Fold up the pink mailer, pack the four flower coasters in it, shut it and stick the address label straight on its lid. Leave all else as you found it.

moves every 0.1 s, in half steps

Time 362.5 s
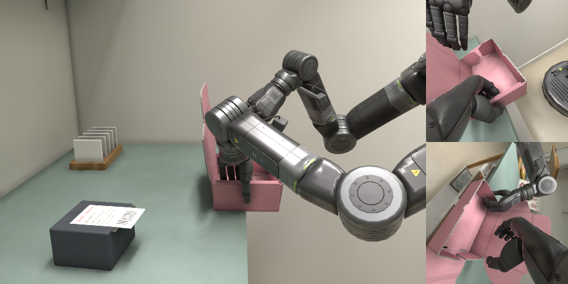C516 R522563496445577533463513408052t515513624i521580626m504581625r487581621l473583609e596576538 L519590453514598488495488401012t516465623i522438625m504438624r488437622l472440609e562562385

R492496494500508500500 L480500495500508500500
R487496491500512500500 L470500494500512500500
R483494489500514500500 L461498494500514500500
R481494489502514501500 L459500493500514500500
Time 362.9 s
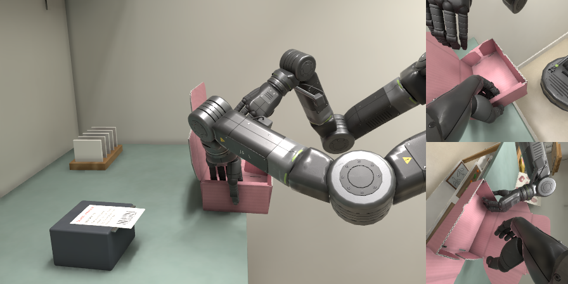C516 R520563494448577537456513411052t515513624i521580626m504581625r487581621l473583609e593575535 L513590452513598487488488401012t516465623i522438625m504438624r488437622l472440609e559558389

R481494489502514501500 L461500494499514502500
R482494487500514500500 L461498494499514502500
R487494489499512502500 L469498496499512502500
hold
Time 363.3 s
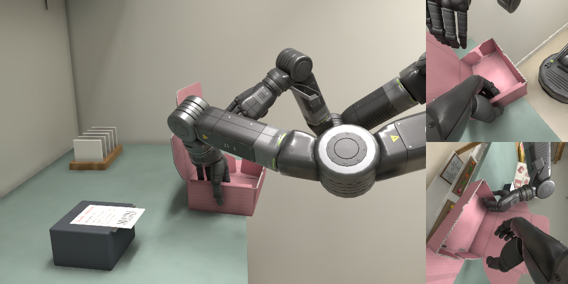C516 R516562492452576543447513416052t515513624i521580626m504581625r487581621l473583609e590573531 L504590451511598485477488403012t516465623i522438625m504438624r488437622l472440609e555549396

hold
R502498501500500500500 Lt501493498i499504499m500503499
hold
hold
R503496499
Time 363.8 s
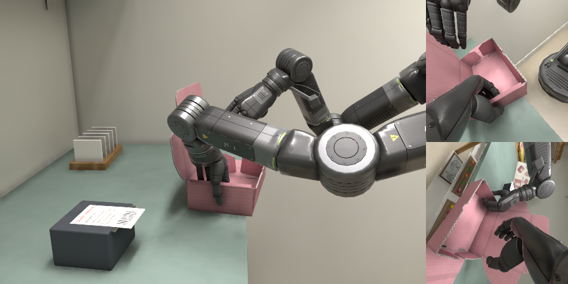C516 R516562492452576543447513416052t515513624i521580626m504581625r487581621l473583609e590573531 L504590451511598485477488403012t516465623i521439625m504438624r488437622l472440609e555549397

R502498496498502499500
R503500479494512495500
R505502462487524489500e477490469
R505502453484530488500e473478478 L501500498
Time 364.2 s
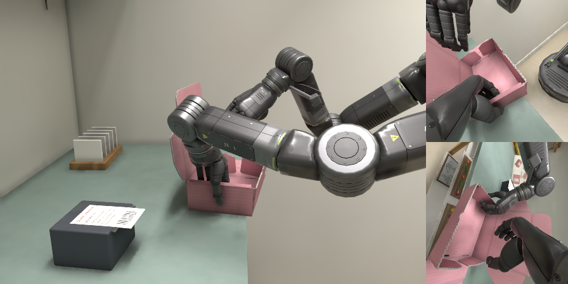C516 R516563488459581543440512421052t515513624i521580626m504581625r487581621l473583609e587572527 L504590451511598485477488403012t516465623i521439625m504438624r488437622l472440609e555549397

R504502455483532489500e473472487
R506502456483532489500e476472490
R506502456482530491500e478472491
R506502456481530493500e479472492
